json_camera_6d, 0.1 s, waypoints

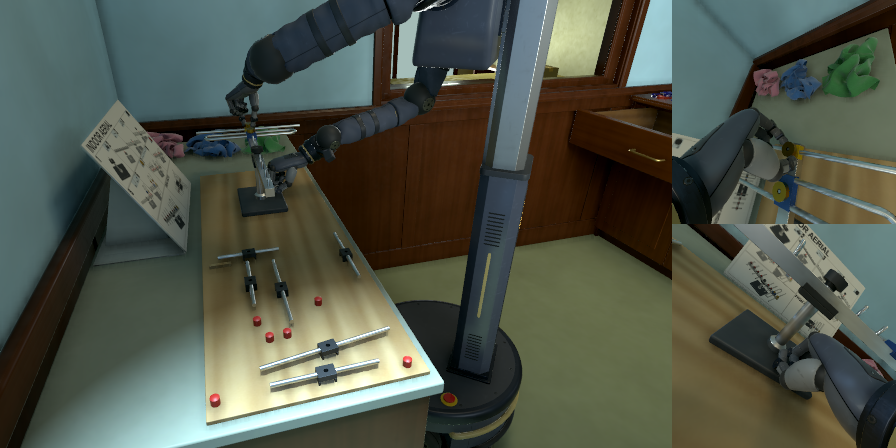R -174 -82 1256, -33 88 33, -90 -19 -39, 0, tips 34 67 99, 20 42 63, 5 40 64, -10 37 58, -22 37 54. L -265 -305 1337, 2 89 46, 79 27 -55, 11, tips 16 -29 124, 15 -66 125, 7 -45 63, -9 -41 57, -22 -42 51. Base. Camera 1298, -1 -89 -46
{"right": {"position": [-0.174, -0.082, 1.256], "rotation": [0.277, 0.428, -0.860, -0.903, -0.191, -0.385], "gripper": 0.000, "thumb": [0.034, 0.067, 0.099], "index": [0.020, 0.042, 0.063], "middle": [0.005, 0.040, 0.064], "ring": [-0.010, 0.037, 0.058], "little": [-0.022, 0.037, 0.054]}, "left": {"position": [-0.265, -0.305, 1.337], "rotation": [0.615, -0.374, 0.694, 0.788, 0.267, -0.555], "gripper": 0.011, "thumb": [0.016, -0.029, 0.124], "index": [0.015, -0.066, 0.125], "middle": [0.007, -0.045, 0.063], "ring": [-0.009, -0.041, 0.057], "little": [-0.022, -0.042, 0.051]}, "base": [0.000, 0.000, 0.000]}

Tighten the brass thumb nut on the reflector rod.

{"right": {"position": [-0.171, -0.071, 1.266], "rotation": [0.267, 0.446, -0.854, -0.910, -0.176, -0.376], "gripper": 0.000, "thumb": [0.032, 0.057, 0.107], "index": [0.020, 0.042, 0.064], "middle": [0.005, 0.040, 0.064], "ring": [-0.010, 0.037, 0.059], "little": [-0.022, 0.037, 0.055]}, "left": {"position": [-0.266, -0.304, 1.339], "rotation": [0.215, -0.450, 0.867, 0.976, 0.081, -0.200], "gripper": 0.016, "thumb": [0.016, -0.026, 0.124], "index": [0.015, -0.069, 0.125], "middle": [0.007, -0.045, 0.063], "ring": [-0.009, -0.041, 0.057], "little": [-0.021, -0.041, 0.052]}, "base": [0.000, 0.000, 0.001]}
